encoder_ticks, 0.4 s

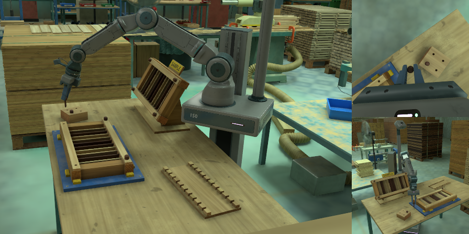R joints 82 56 18 70 -26 37 20, 279 -682 150, 8 -33 -94, -97 -25 0, 16. Torso joints 614. Base. Camera 1730 534 754, -86 -38 -35, -42 91 4
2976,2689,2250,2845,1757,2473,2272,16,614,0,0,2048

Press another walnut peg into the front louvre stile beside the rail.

2866,2634,2221,2925,1736,2456,2403,0,614,0,0,2048
